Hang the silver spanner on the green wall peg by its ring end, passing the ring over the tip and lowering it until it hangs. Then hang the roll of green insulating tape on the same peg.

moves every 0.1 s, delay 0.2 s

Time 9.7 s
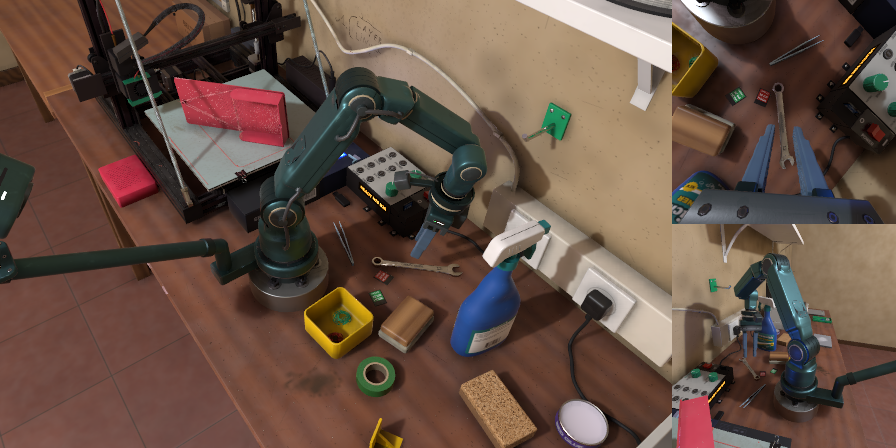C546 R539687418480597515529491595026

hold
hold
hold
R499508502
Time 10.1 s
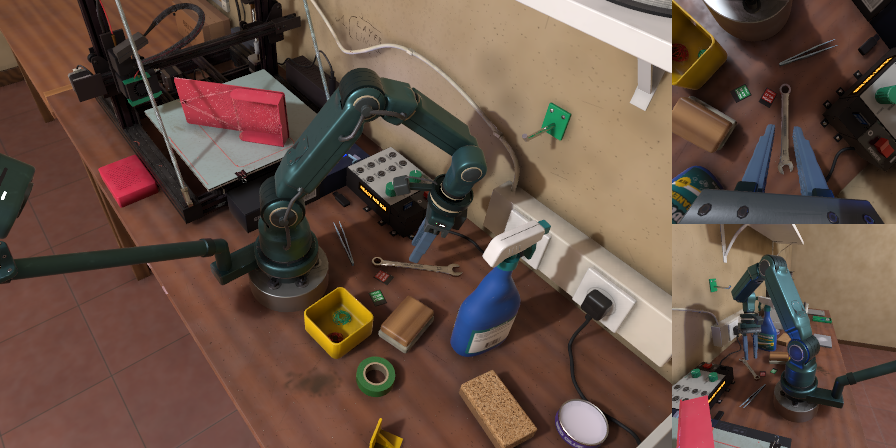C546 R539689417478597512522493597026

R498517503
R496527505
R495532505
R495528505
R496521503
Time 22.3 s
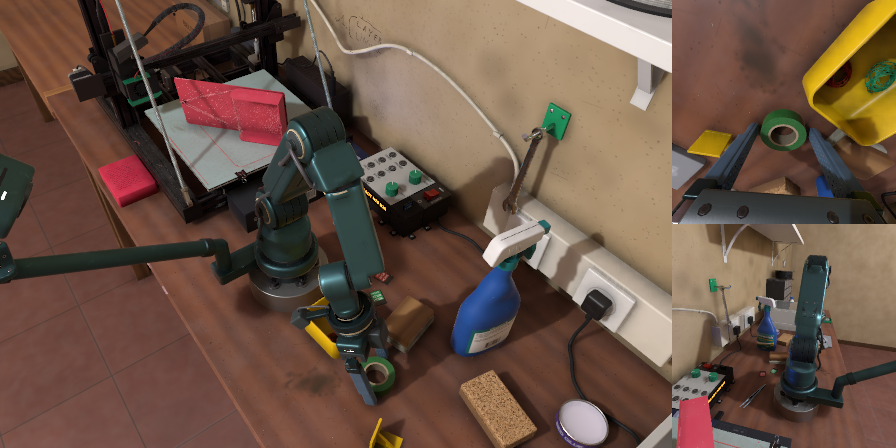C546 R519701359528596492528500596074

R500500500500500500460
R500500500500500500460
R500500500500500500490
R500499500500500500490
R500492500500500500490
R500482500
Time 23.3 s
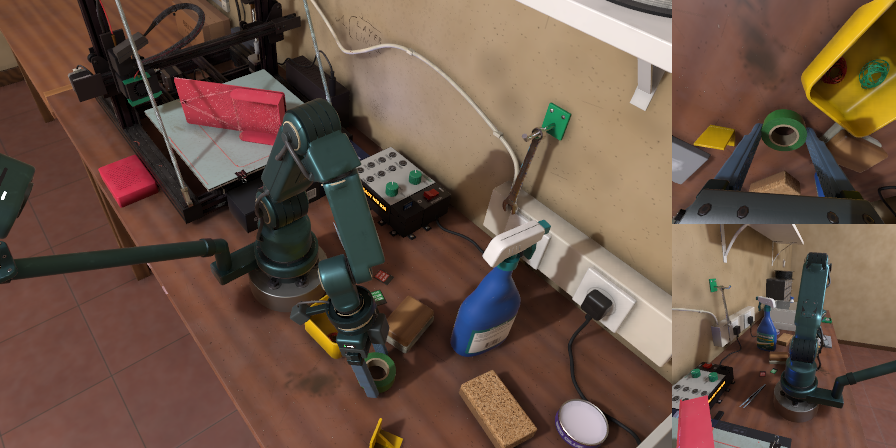C546 R519697360528596492528500596061

R523445532521530494500
R529450541528538493500
R533455547533542493500
R535457550536544494500
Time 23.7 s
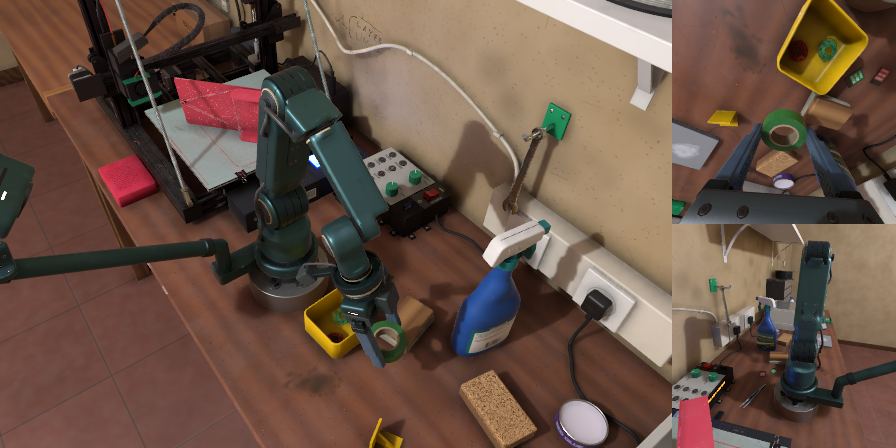C546 R523679364531595497544489589061

R537457550537543496500
R538457549538543497500
R539455548540542499500
R540454546541542500500
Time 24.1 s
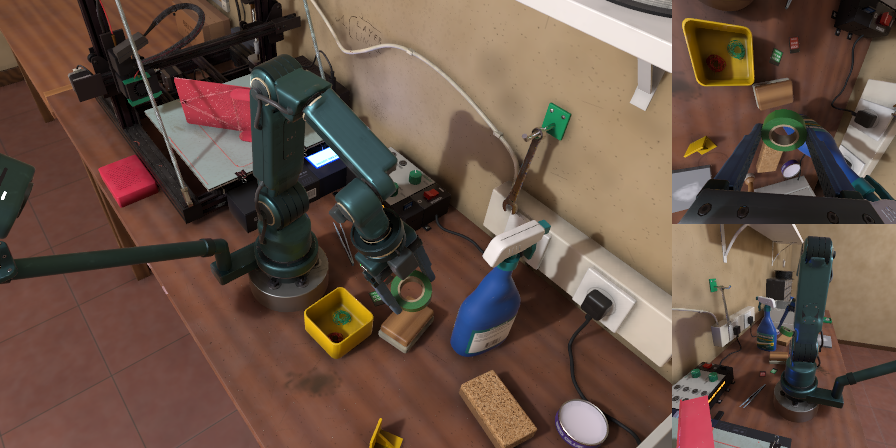C546 R533665379540591514575459552061

R540452543542540501500
R541450541543539502500
R541449540544538504500
R541448538546537506500
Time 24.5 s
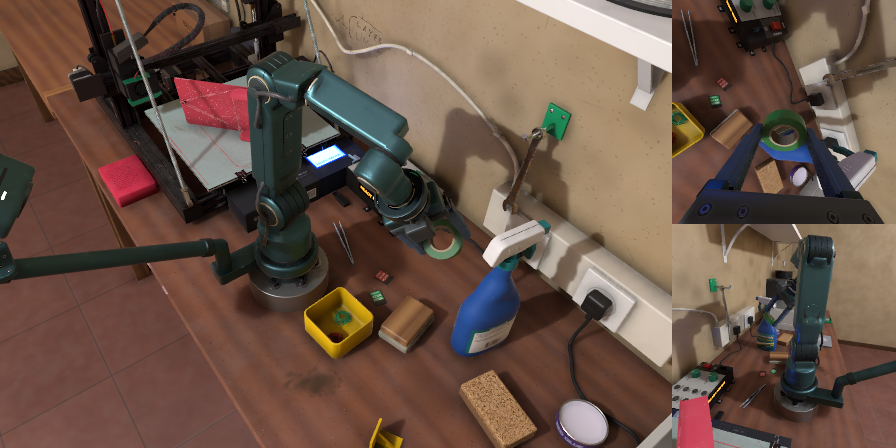C546 R545651393550581530586449494061

R540448536546534507500
R537450533544531507500
R530459526537524506500
R521469519528517504500
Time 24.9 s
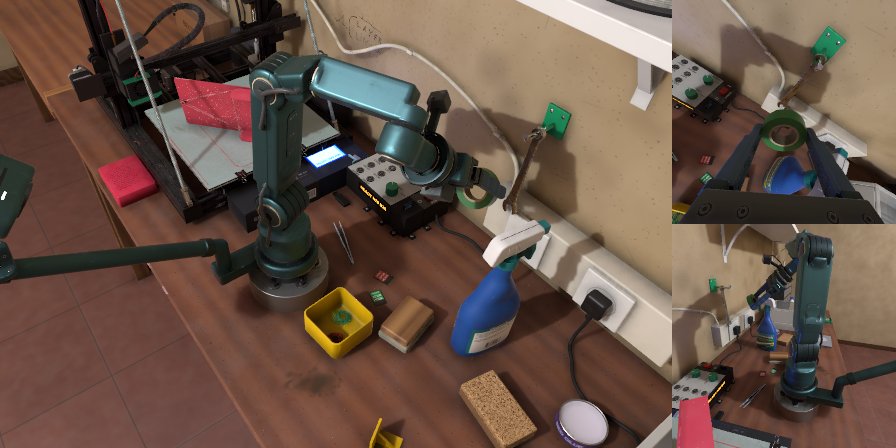C546 R558635405561567543575470441061

R512481511517510502500
hold
hold
R501499501
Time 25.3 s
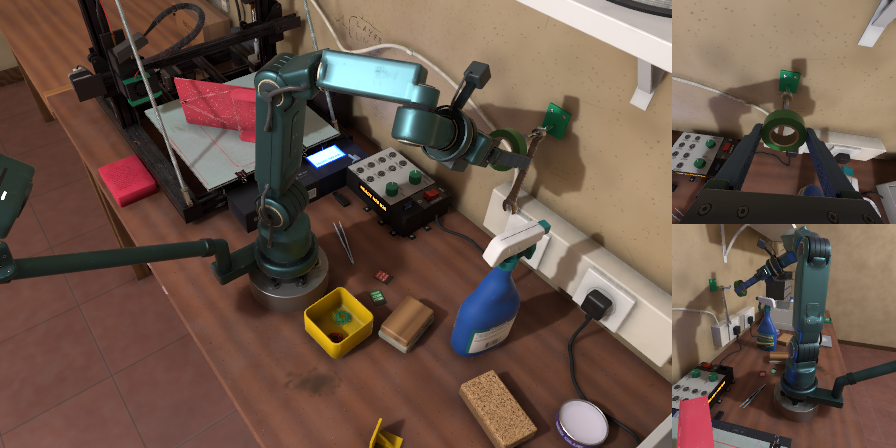C546 R566624412568554550561497420061

hold
hold
R503501503502500498500
R508501506504500495500
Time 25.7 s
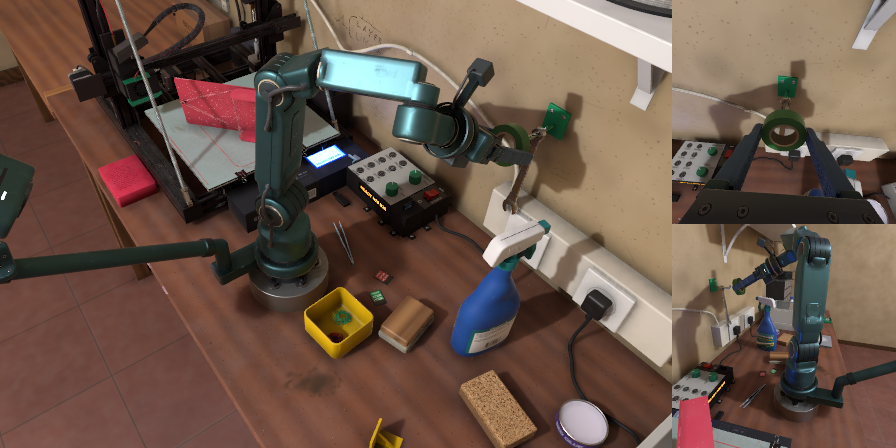C546 R566623413569553550559500419061

R515502511507500491500
R520503514509500488500
R523503516509500487500
R523503516509500488500
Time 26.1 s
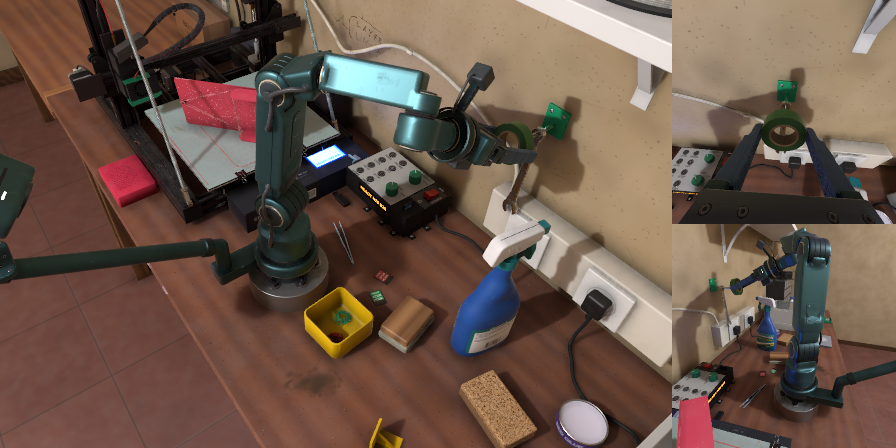C546 R569624415571546552559500419061

R520504514507500491500
R516507511505500493500
R510509507
R505512504
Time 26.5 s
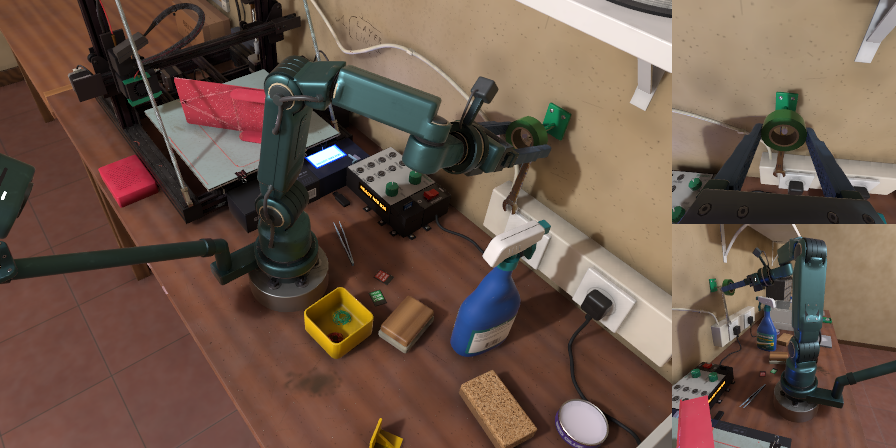C546 R576625420576532556559500419061

R502510502
R501508501
hold
R500502500
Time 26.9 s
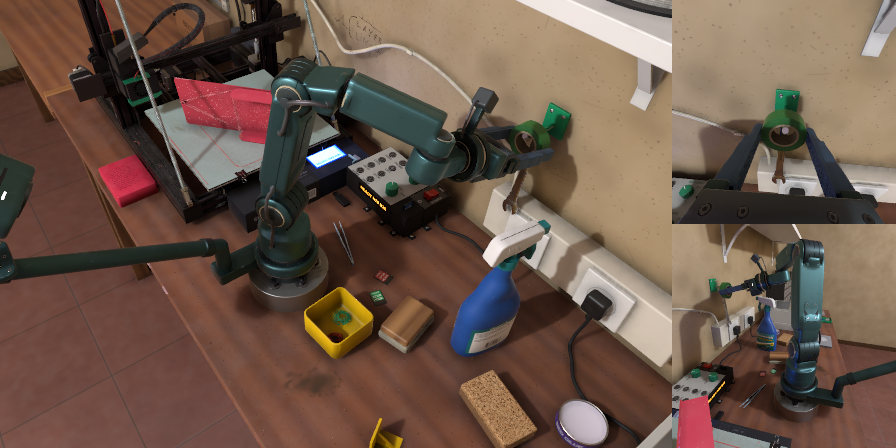C546 R578628421577529557559500419061

hold
hold
R500500500500500500519
hold
hold
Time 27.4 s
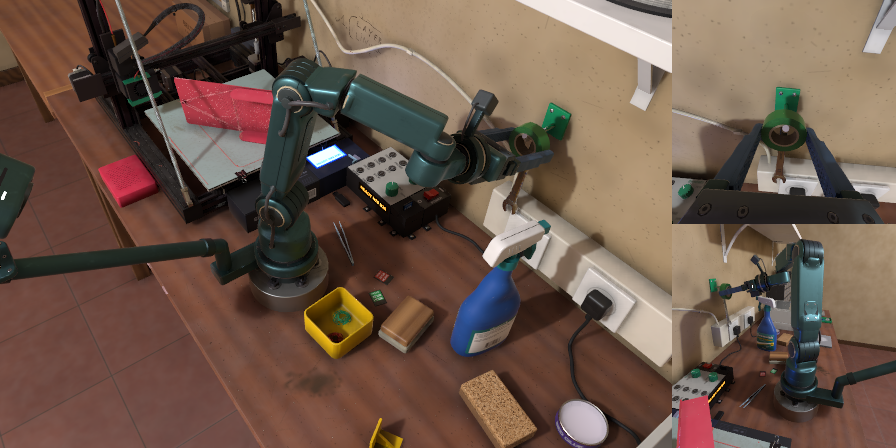C546 R578629421577529557559500419061

hold
R498500498
R494500496
R486500490
R478500484
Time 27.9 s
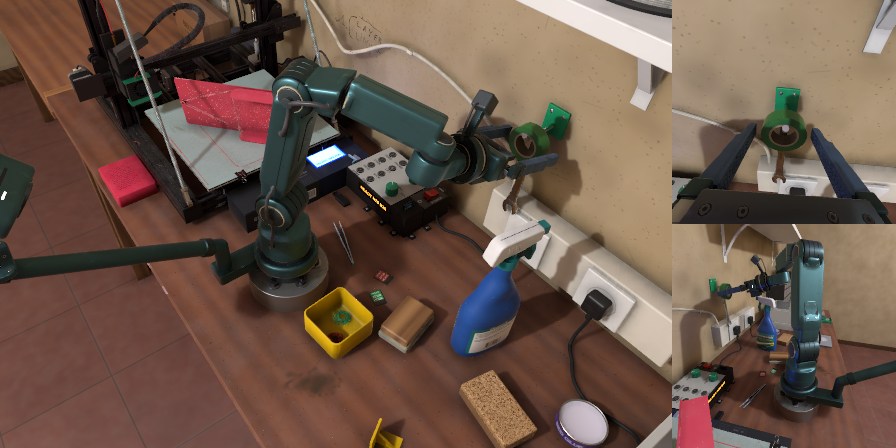C546 R578629421577529557559500419080

R471500479
R467500476
R469500478
R475500482
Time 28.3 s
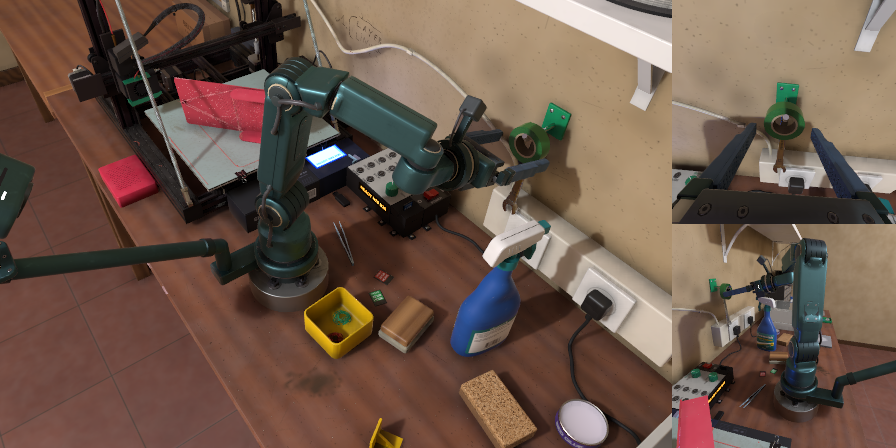C546 R572629417577529556559500419080

R483500488
hold
hold
hold
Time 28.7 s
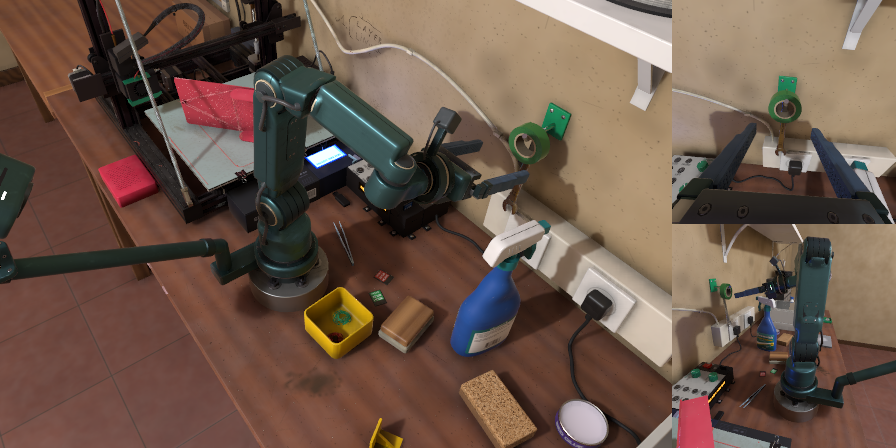C546 R564629411577529556559499419080

hold
hold
R500500500
hold
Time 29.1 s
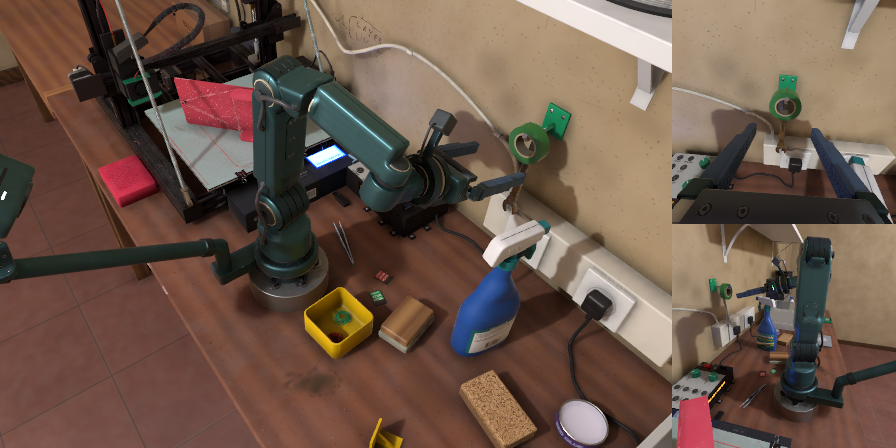C546 R563629410577529557559500419080

hold
hold
hold
hold
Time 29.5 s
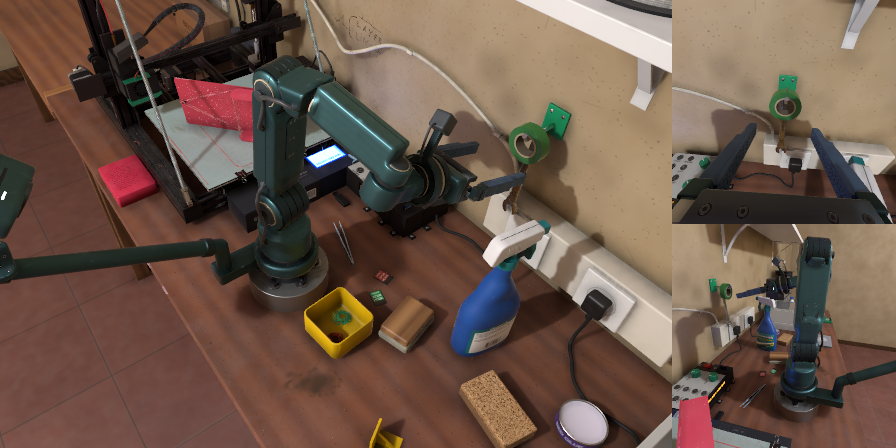C546 R563629410577529557559500419080

hold
hold
hold
hold
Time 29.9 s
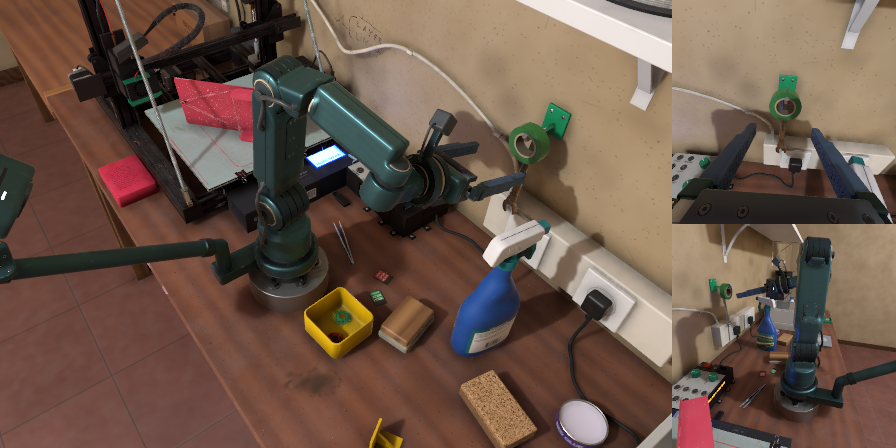C546 R563629410577529557559500419080

done
